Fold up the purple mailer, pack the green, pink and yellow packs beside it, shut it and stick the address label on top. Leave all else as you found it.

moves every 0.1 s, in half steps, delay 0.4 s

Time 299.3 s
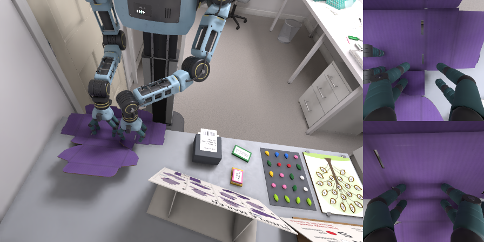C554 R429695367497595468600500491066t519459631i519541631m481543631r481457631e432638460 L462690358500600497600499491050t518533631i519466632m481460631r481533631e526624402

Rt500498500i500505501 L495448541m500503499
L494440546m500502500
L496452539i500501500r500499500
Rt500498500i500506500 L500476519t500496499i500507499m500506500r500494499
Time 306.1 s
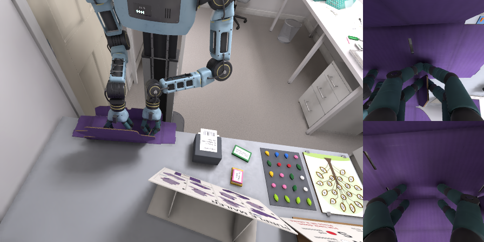C554 R446696366497595468600500492058t518460630i519534630m481538631r481462631e437637459 L482695368496591458600501491000t518504630i519494630m481494630r481508630e555633417

Rm500501500
hold
Ri500506501 L509518499t501486493i500522488m500520488r500479488
R502510501t501500500 L505514497503498497500t501481489i500530481m500529481r500471481
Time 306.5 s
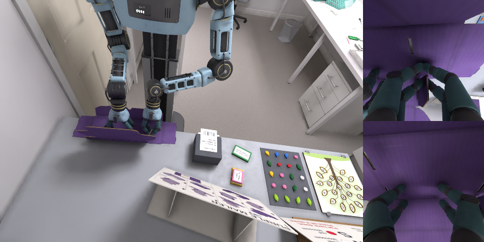C554 R446695366497595468600500492062t518458631i519536631m481541631r481459631e437637458 L482695368495591458600501491000t518504630i519494630m481494630r481508630e555633417

R502514501 L499508497509496497500t501480488i500531480m500530480r500470480
R502516501 L489500494518494497500i500531479r500469479
L482490492524492497500
L479484487528492496500
L484482484533494496500t500480488m500529480
L489484482537496497500
L494484479539498498500
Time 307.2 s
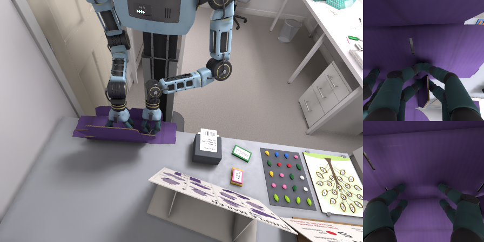C554 R447695366497595467600500492062t518457631i519535631m481541631r481458631e437637458 L481695368497592462600501493000t519504630i519495630m481495629r481508630e553633416

L497486478538500499500
L498486479536500499500
L498490480529500501500t500483490i500527482m500526483r500473483
L499492485521500500500t500486492i500522486m500522487r500477487
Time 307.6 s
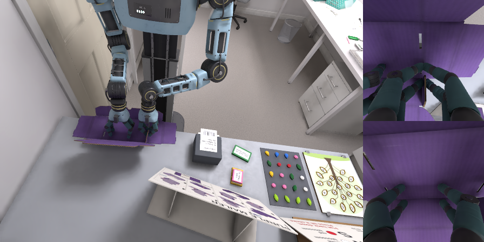C554 R447696366497595468600500492062t518457631i519535631m481541631r481458631e437637458 L479692366500598479600500497000t519504630i519495630m481495630r481507630e547632412

L499496489513500500500t500493495i500514491m500515492r500484491
Lt500505499i500500498m500501498r500497498
Lt500513501i500489501m500492501r500507501
Lt500513502i500487502m500490501r500508501
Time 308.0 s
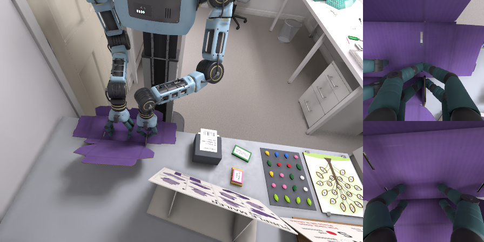C554 R447696366497595468600500492062t518457631i519535631m481541631r481458631e437637458 L478689364500600500600500497000t519504630i519495630m481495630r481507630e542629406

Lt500509501i500489502m500491501r500508501
L499498497t500503501m500495501r500504501
L500492494t500499500i500499500m500499500r500501500
L500486487502500501500
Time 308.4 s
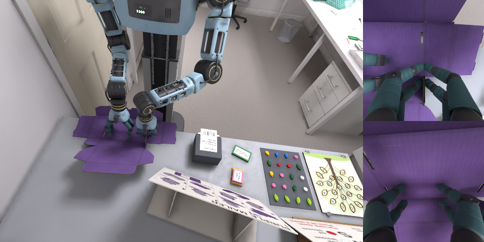C554 R447696366497595468600500492062t518457631i519535631m481541631r481458631e437637458 L478689363500600505600500497000t519509629i519493629m481492630r481509630e540628404

L499482485i500501500
L499482483504500499500t500499500
Li500501500
Lt500499500
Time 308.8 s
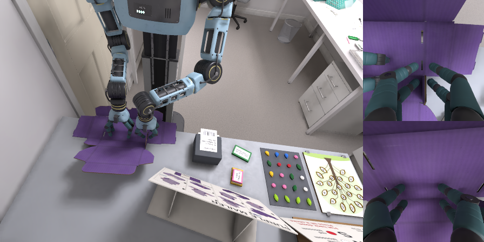C554 R447696366497595468600500492062t518457631i519535631m481541631r481458631e437637458 L478688362500600505600500497019t519518631i519483631m481484631r481516631e540628404

L501498498500500500500t500499500i500501500
L500498500t500495500i500504500m500504500r500495500
Li500504500
Lt500495500i500504500m500504500r500495500
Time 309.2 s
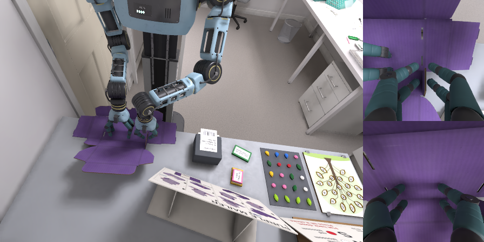C554 R447696366497595468600500492062t518457631i519535631m481541631r481458631e437637458 L478686360500600507600500497016t519516631i519484631m481485631r481515631e539626402

Lt500495500i500504500m500504500r500495500
Lt500495500i500504500m500504500r500495500
Lt500495500i500504500m500504500r500495500
Lt500496500i500504500m500505500r500495500
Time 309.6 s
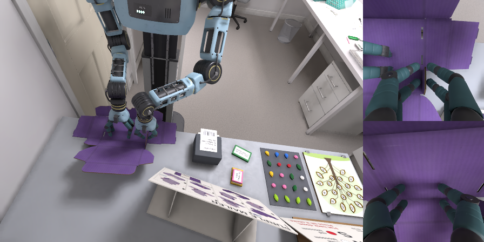C554 R447696366497595468600500492062t518457631i519535631m481541631r481458631e437637458 L478685360500600507600500497010t519513631i519486631m481487631r481512631e539626402

Lt500497500i500504500m500499500r500500499
Li500505500m500499500r500500499
Lt500492496i500512494m500513494r500486493
Lt500485491i500522487m500526486r500475486
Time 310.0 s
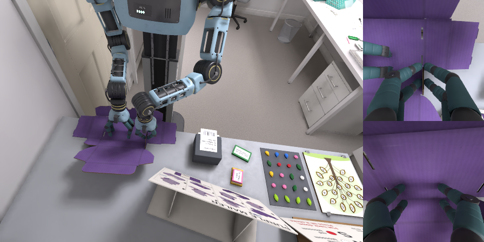C554 R447696366497595468600500492062t518457631i519535631m481541631r481458631e437637458 L478685360500600507600500497000t519507631i519490631m481491631r481508631e539626402

Li500521486r500475485
Lm500524486r500476486
L499502502496500501500
L499504508489500501500
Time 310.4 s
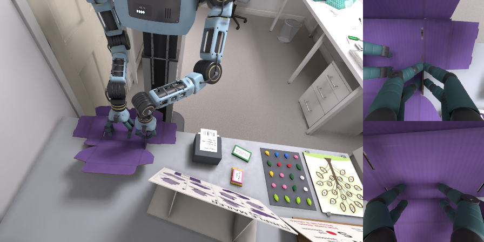C554 R447696366497595468600500492062t518457631i519535631m481541631r481458631e437637458 L478685360500600507600500497000t519504631i519495631m481492631r481506631e539626402

L500508519481500500500t500486492
L501510530473500500500t500485491i500524485m500526484r500474484
L503516537466500500500t500483490i500527483m500528482r500472482
L502520539464500501500t500481488i500529480m500531479r500469479
L501526538462500501500t500480488i500530479m500532478r500468478
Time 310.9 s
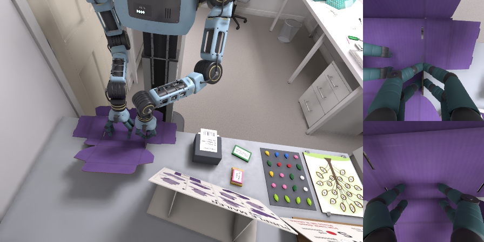C554 R447696366497595468600500492062t518457631i519535631m481541631r481458631e437637458 L478685360500600503600500497000t519504630i519494630m481492631r481506630e539627403

L502528534461500502500
L500532532461500502500
L502534528461502502500
L501534523466502500500
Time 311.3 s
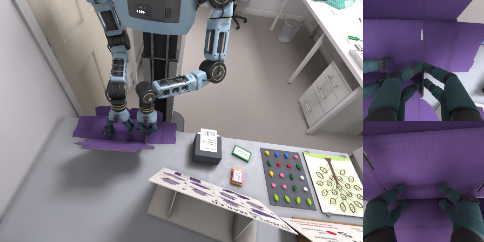C554 R447696366497595468600500492062t518457631i519535631m481541631r481458631e437637458 L478687365500599483600500497000t519503630i519494630m481493631r481505630e545630408

R500516500500502500500 L501534517475500500500
L501532511484500499500t500486492i500522486m500525485r500475485
L501528504t500493496i500513493m500516492r500484492
L502524501t500500499i500503497m500506497r500493497
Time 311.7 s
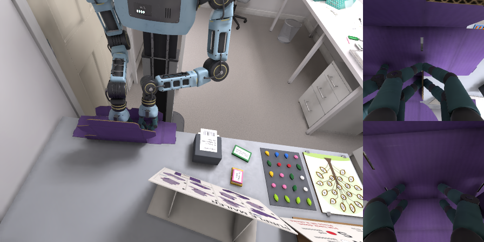C554 R447696366497595468600500492062t518457631i519535631m481541631r481458631e437637458 L478691370499592460600500497000t519503630i519494630m481493631r481505630e550633415

Lt500501500i500500499m500504499r500496499
L503520499t500497498i500506497m500509496r500490496
Lt500488494i500518490m500522488r500478487
Lt500481488i500528481m500532478r500467477
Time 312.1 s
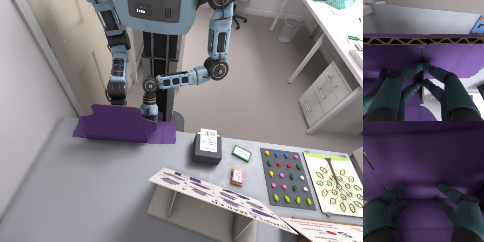C554 R447696366497595468600500492062t518457631i519535631m481541631r481458631e437637458 L478694372499587450600500497000t519504630i519494630m481493630r481506631e551634419

Li500529481
Lt500481489i500528482m500531479
R492510499504500501500
R481500500511498499500
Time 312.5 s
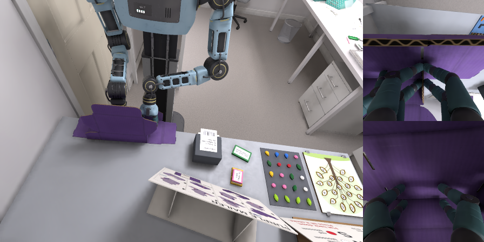C554 R447696366497595468600500492062t518457631i519535631m481541631r481458631e437637458 L478695371498587450600500497000t518504629i519494628m481493630r481506631e551634419

R461488498517494499500 Lt500480489i500529482
R440474498524492497500i500504500m500501500
R419470497522492497500t500499500i500502500m500502500r500499500
R401482502516494497500
R387496506508496494500m500501500e452504493
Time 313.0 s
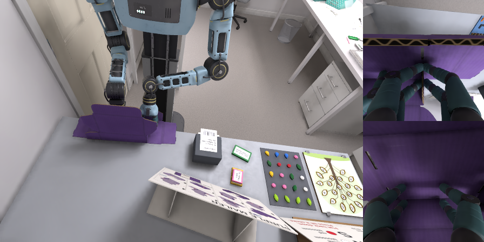C554 R445696366498596472600500492065t519459631i519540631m481541631r481458631e437637457 L478695371498587451600500497000t518504629i519494628m481493630r481506630e551634419

R377502505502498492500r500499500
R376504507501500492500
R381504506500500494500
R391504505499502496500
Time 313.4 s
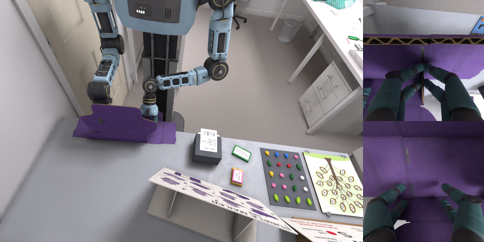C554 R431692366501598482600499497068t519458631i519542631m481543631r481458631e431638452 L478695371498587451600500497000t518504629i519494628m481493630r481506630e551634419

R402504504499502496500e458498493
R417502497
R431502486501500498500
R450500472
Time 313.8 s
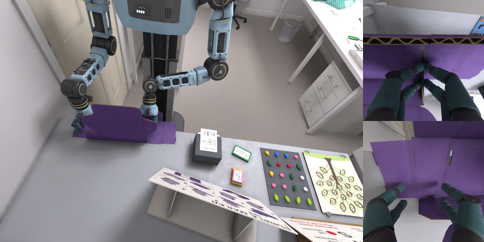C554 R411692367506598483600494497069t519458631i519542631m481543631r481457631e421639452 L478695372498587451600500497000t518504629i519494628m481493630r481506630e551634419

R468500461500500500500
R489500455
R508500454
R524500464
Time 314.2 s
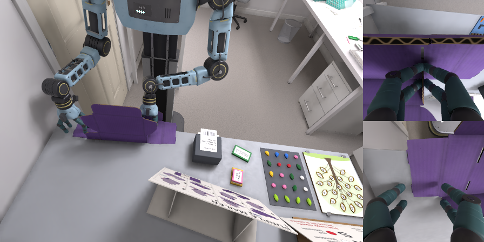C554 R397693366508598483600491497069t519458631i519542631m481543631r481457631e414638450 L478695372498587451600500497000t518504629i519494628m481493630r481506630e551634419

R539500477
R544500495
R539500515
R533500536499500502500e525508540
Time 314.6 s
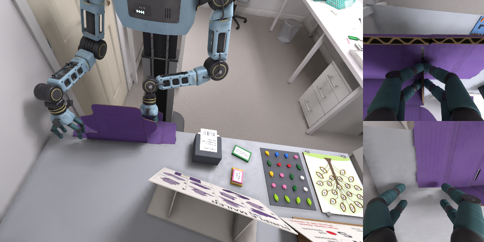C554 R395693359508598483600491497069t519458631i519542631m481543631r481457631e412637442 L478695371499587451600500497000t518504629i519495628m481493630r481506630e551634419

R525498552500500506500
R528498564501500511500
R538500567500500513500
R549504558501500511500
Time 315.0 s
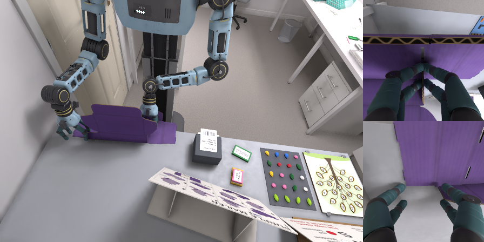C554 R402693359508598483600492497069t519458631i519542631m481543631r481457631e414637442 L478695371498587451600500497000t518504629i519494628m481493630r481506630e551634419

R561508545
R571512527503498505500m500504500
R579514508i500492500m500510500e538500512
R578514485i500491500m500513499e538500491
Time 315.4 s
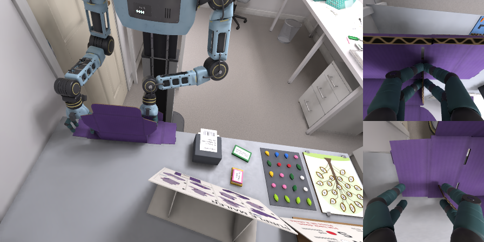C554 R406692369502598482600498496070t519458631i519543631m481541631r481457631e418638452 L478695372499587451600500497000t518504629i519495628m481493630r481506630e551634419

R569510469i500497500m500510499
R554508461
R540506460i500501500
R525504468
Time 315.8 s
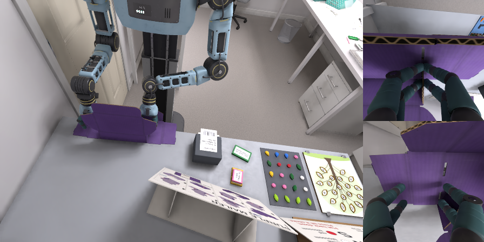C554 R418694373500599483600500496071t519458631i519544631m481540631r481457631e424638459 L478695372499587451600500497000t518505630i519495628m481493630r481506630e551634419

Rm500501500
R499500502
R484496524m500501500
R456494539m500500501
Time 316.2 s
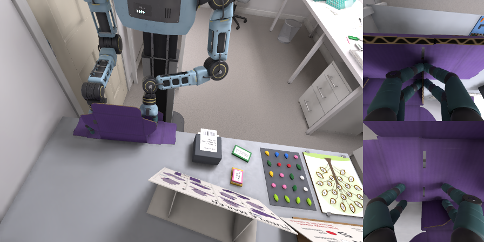C554 R427695367499599483600501497069t519458631i519543631m481547631r481457631e428638453 L478695372498587451600500497000t518504629i519495629m481493630r481506630e551634419

R427490544m500499500
R404488543m500498500e462498540
R394484537m500497500e458496533
R396484536e459496529
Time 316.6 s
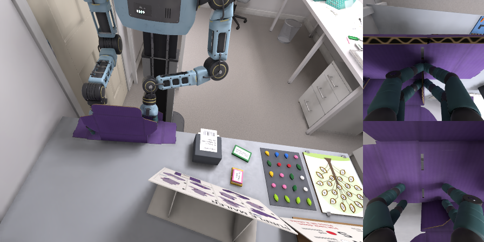C554 R426695368499599483600500497069t519458631i519543631m481547631r481457631e428638453 L478695371498587451600500497000t518504629i519495629m481493630r481506630e551634419

R404484539500500500500e459494529
R418488547e467492538
R434492555e477488545
R457498564
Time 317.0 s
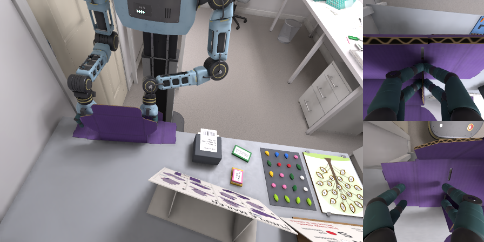C554 R410692376499598483600500497069t519458631i519543631m481545631r481457631e422638460 L478695371498587451600500497000t518504629i519495629m481493630r481506630e551634419

R478500569
R498500566
R513500559
R527500542
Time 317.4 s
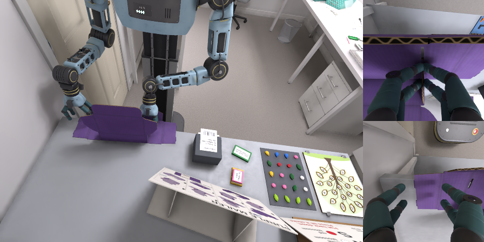C554 R397690384500598482600500497069t519458631i519543631m481544631r481457631e416637466 L478695371499587451600500497000t518504629i519495629m481493630r481506630e551634419

R538502525
R546500502e527500507
R546498481
R536496461498500499500
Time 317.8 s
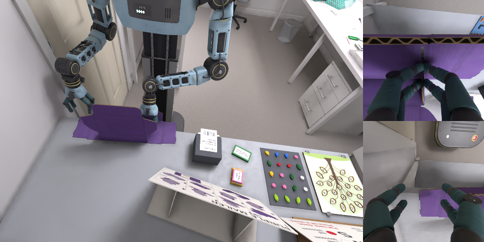C554 R396690395499598482600500497069t519458631i519543631m481544631r481457631e417633477 L478695372499587451600500497000t518504629i519495629m481493630r481506630e551634419

R522494444494500500500
R513490433487500500500
R511484426481500500500
R521482427477500501500e515508473
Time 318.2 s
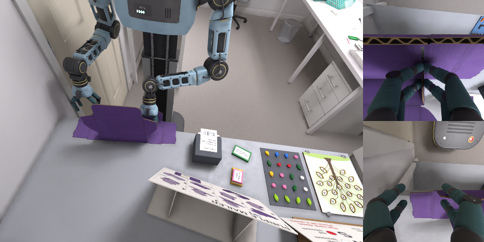C554 R403690395499598483600500497069t519458631i519543631m481544631r481457631e421633479 L478695372499587451600500497000t518504629i519495629m481493630r481506630e551634419

R537480436475500500500
R554482450479500502500
R567490467487500500500
R567504481502500501500
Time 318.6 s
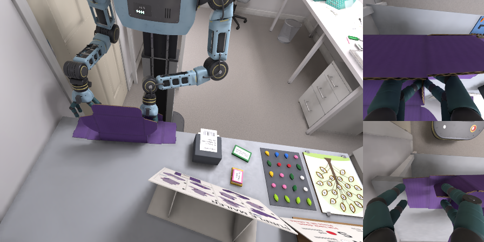C554 R406688384499597475600500497069t519458631i519542631m481544631r481457631e421635473 L478695371499587451600500497000t518504629i519495629m481493630r481506630e551634419

R557520493515500499500i500502500
R548532501527502500500
R544540508535502503500
R541538515539500504500i500502500e524508451
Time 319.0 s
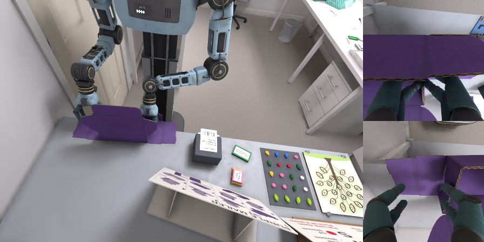C554 R415685376499594465600500497068t519458631i519542631m481544631r481457631e426636471 L478695372499587451600500497000t518504629i519495629m481493630r481506630e551634419

R538534520539500504500
R531528522534500505500
R523522520528502505500
R514514515520502502500
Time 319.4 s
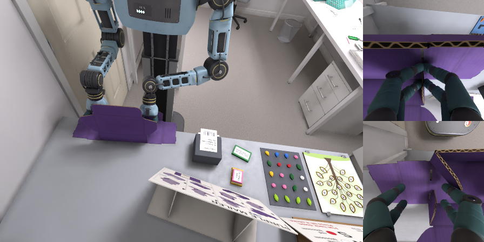C554 R423691377498598480600502497069t519458631i519543631m481544631r481457631e429637465 L478695371499587451600500497000t518504629i519495629m481493630r481506630e551634419

Rt500501500i500501500m500499500r500501500
R505498491t500502500i500496500m500496500r500504500
R505492470499498497500t500506500i500490500m500490500r500510500
R509486452497498495500t500511499i500483499m500483499r500517499
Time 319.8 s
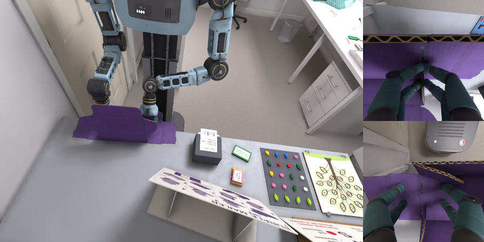C554 R428696381495600499600505497070t519458631i519543631m481544631r481457631e432638458 L478695371498587451600500497000t518504629i519495629m481493630r481506630e551634419

R509482444497500495500t500514498i500479497m500479497r500521497
R508484450t500498500i500504500m500503500r500496500
R506486460497500497500t500497501i500505501m500505501r500494501
R502492475t500494501i500511501m500510501r500489501
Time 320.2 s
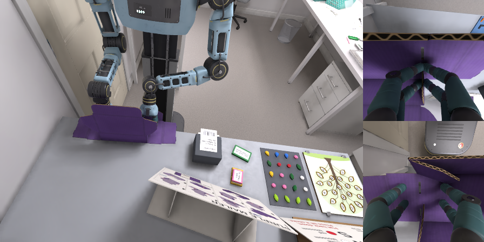C554 R429695379495600502600505497061t519461631i519538631m481539631r481462631e433638455 L478695372498587451600500497000t518504629i519495629m481493630r481506630e551634419

R497494491
hold
hold
Rm500501500
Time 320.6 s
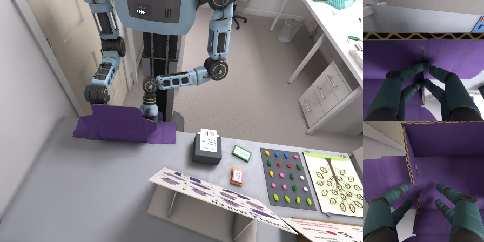C554 R431692371498600500600502497053t519464631i519533631m481533631r481467631e433638447 L478695371498587451600500497000t518504629i519495629m481493630r481506630e551634419

hold
hold
hold
hold
